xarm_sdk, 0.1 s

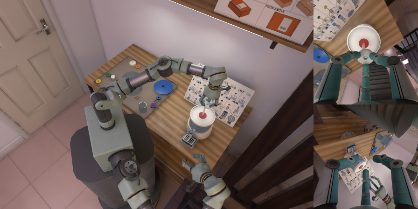R 356 -252 298, -1 77 -64, -1 64 77, 40, tips 0 -28 147, 24 14 147, -24 14 147. L 597 25 313, 0 1 -100, 34 -94 -1, 28, tips 0 19 146, 20 -11 147, -21 -12 147. Base. Camera 91 -536 1268, 19 56 -81, 94 -34 -2
right.set_servo_cartesian([356.3, -251.8, 297.6, 129.9, -0.2, -179.3])
right.set_gripper_position(240)
right.move_thumb(0.0, -28.3, 146.6)
right.move_index(24.4, 13.7, 146.8)
right.move_middle(-24.1, 14.1, 146.8)
left.set_servo_cartesian([596.8, 24.7, 312.7, -179.5, 0.1, 19.8])
left.set_gripper_position(168)
left.move_thumb(0.0, 18.7, 146.4)
left.move_index(20.2, -11.5, 146.9)
left.move_middle(-21.1, -11.7, 146.8)
base.move(0.0, 0.0, 0.0)

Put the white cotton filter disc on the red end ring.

right.set_servo_cartesian([353.0, -247.8, 299.6, 130.1, -0.1, -179.3])
right.move_thumb(0.0, -29.0, 147.4)
right.move_index(24.4, 13.6, 146.8)
right.move_middle(-24.7, 13.7, 146.9)
left.set_servo_cartesian([593.2, 28.5, 314.6, -179.8, 0.0, 19.7])
left.set_gripper_position(79)
left.move_thumb(0.0, 8.0, 141.3)
left.move_index(4.5, -3.1, 139.1)
left.move_middle(-6.2, -3.3, 139.7)
base.move(-0.6, 1.0, 0.0)
